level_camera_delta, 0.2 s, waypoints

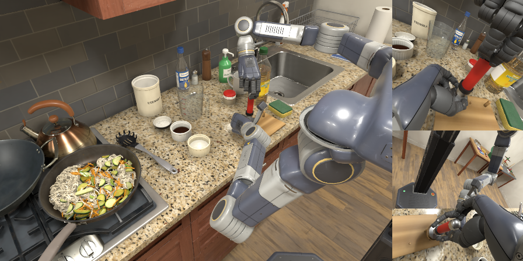R 186 558 880, 0 100 0, 11 0 -99, 30, tips 15 24 124, 23 70 125, 6 69 125, -10 40 66, -21 39 60. L 184 680 878, 48 49 72, 83 1 -56, 16, tips 18 -25 125, 16 -69 125, 6 -43 73, -10 -40 65, -22 -39 59. Base. Camera 759, -3 64 77, 100 4 0

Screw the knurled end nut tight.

R500501501501495500499t500500500m500501500r500500500l500500500 L499505500499500500501t497499500i499498500m500500499r500500500l500500500 B500500500
